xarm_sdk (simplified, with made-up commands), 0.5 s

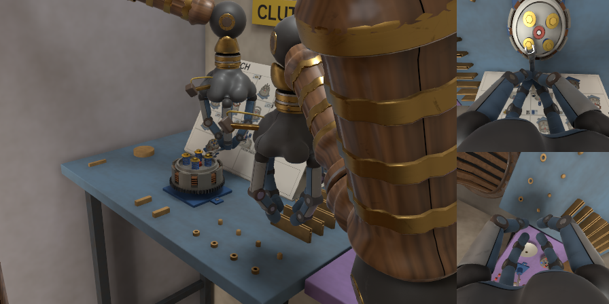R 460 50 933, 0 -1 -100, 98 -18 0, 29, tips 0 -25 179, 25 0 179, 0 24 178, -25 0 179. L 607 376 934, 1 0 -100, -73 68 -1, 1, tips 0 9 181, 11 -2 181, 0 -12 181, -12 1 181. Base. Camera -72 -396 1307, 62 70 -36, 75 -66 1
right.set_servo_cartesian([459.6, 50.3, 933.3, -180.0, 0.4, 79.8])
right.set_gripper_position(128)
right.move_thumb(0.0, -24.8, 178.9)
right.move_index(24.8, 0.2, 178.8)
right.move_middle(-0.3, 24.3, 178.5)
right.move_ring(-24.7, 0.1, 178.8)
left.set_servo_cartesian([606.9, 376.0, 934.0, -179.5, 0.3, -132.8])
left.set_gripper_position(5)
left.move_thumb(0.0, 8.9, 180.6)
left.move_index(11.2, -1.9, 180.5)
left.move_middle(0.5, -11.8, 180.6)
left.move_ring(-11.7, 0.5, 180.7)
base.move(0.0, 0.0, 0.0)

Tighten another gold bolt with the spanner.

right.set_servo_cartesian([459.4, 50.3, 933.4, -180.0, 0.4, 79.8])
right.set_gripper_position(126)
right.move_thumb(0.0, -24.2, 178.2)
right.move_index(24.2, 0.2, 178.8)
right.move_middle(-0.3, 24.2, 178.5)
right.move_ring(-24.2, 0.1, 178.8)
left.set_servo_cartesian([598.1, 365.2, 933.9, -179.5, 0.4, -139.2])
left.set_gripper_position(0)
left.move_thumb(0.0, -7.1, 171.4)
left.move_index(-10.4, 0.3, 167.4)
left.move_middle(-0.4, 10.2, 167.3)
left.move_ring(9.5, 0.2, 167.1)
base.move(0.0, -0.1, 0.0)
